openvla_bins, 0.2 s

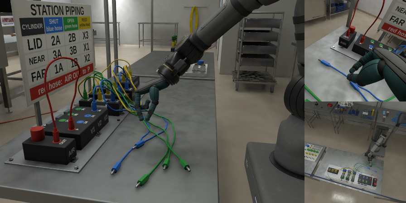R -20 41 708, -8 99 -13, -97 -4 25, 0, tips 12 32 104, 14 47 106, 6 37 58. Base. Camera 357, 0 -95 -31

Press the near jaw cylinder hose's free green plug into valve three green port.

141 123 125 104 127 133 42 128 125 128 127 131 128 128 128 129 128 128 128
